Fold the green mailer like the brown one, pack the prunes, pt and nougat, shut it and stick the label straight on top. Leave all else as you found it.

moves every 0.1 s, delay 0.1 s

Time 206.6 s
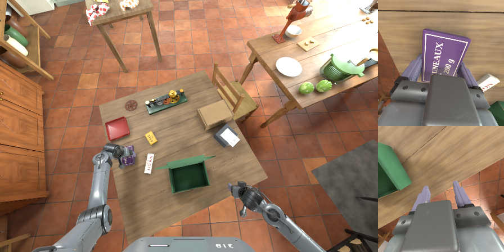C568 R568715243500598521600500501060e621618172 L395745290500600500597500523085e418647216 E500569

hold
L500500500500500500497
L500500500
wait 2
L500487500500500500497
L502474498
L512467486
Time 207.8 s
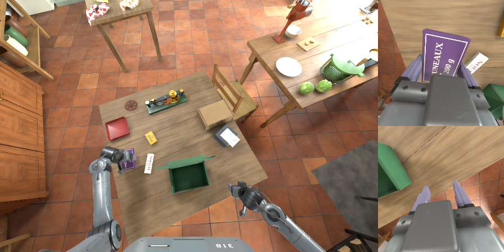C568 R568715243500598521600500501060e620618172 L407729277500600500598500522084e432650193 E500569

L542485454
L542485454500501500500
L542485455
L544486460
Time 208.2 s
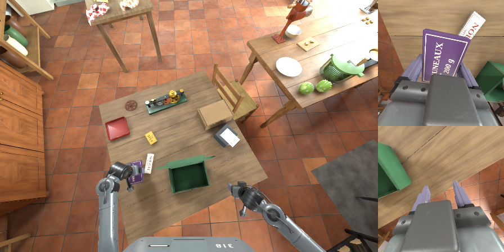C568 R568715243500598521600500501060e620618172 L423723259499600500598501521084e438645176 E500569

L547488467
L552491479500501499500
L555494490
L556497501
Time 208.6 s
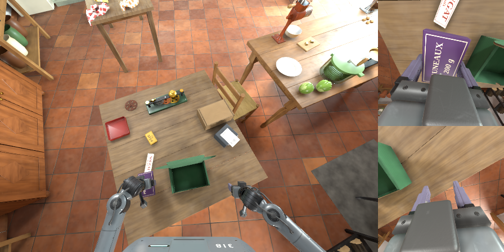C569 R568715243500598521600500501060e621618172 L444718244500600501598500520084e426636161 E500569

L554500509
L553501514
L553501516
L554500515
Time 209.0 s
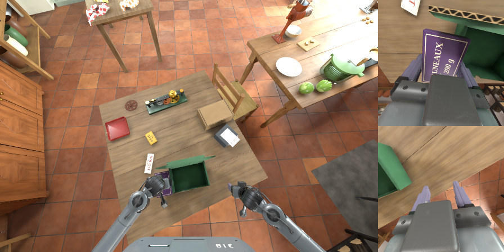C568 R568715243500598521600500501060e621618172 L471717247500600500598500520084e416643181 E500569

L554500515
L553500515
L553500515
L554500514
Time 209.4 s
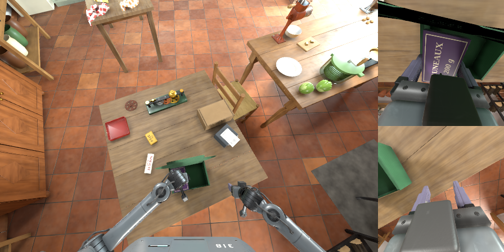C568 R568715243500598521600500501060e621618172 L494718253500600500598500520084e428650198 E500569

L550500513
L531499508
hold
L498500499
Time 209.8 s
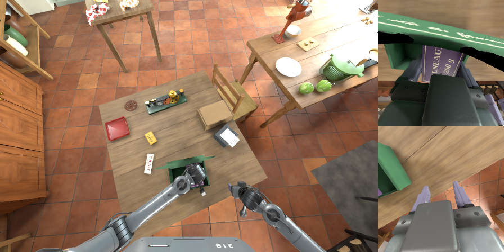C568 R568715243500598521600500501060e620618172 L511718258500600501598500520084e437651206 E500569

hold
L500501501
L499511503
L499524505499500500500
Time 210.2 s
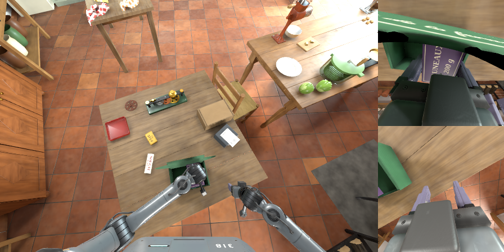C568 R568715243500598521600500501060e620618172 L511718258500600500598500520084e438651206 E500569

L500534504
L501540501e506500510
L499541500
L499536501
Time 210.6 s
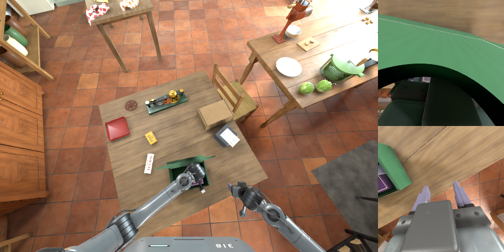C568 R568715243500598521600500501060e621618172 L511733259500600499598500520084e441651209 E500569

L500524500
L500514499500500500510
hold
hold
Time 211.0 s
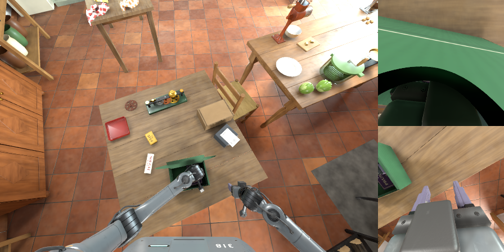C568 R568715243500598521600500501060e621618172 L511745259500600499598500520084e444651212 E500569

L500500500
hold
hold
hold
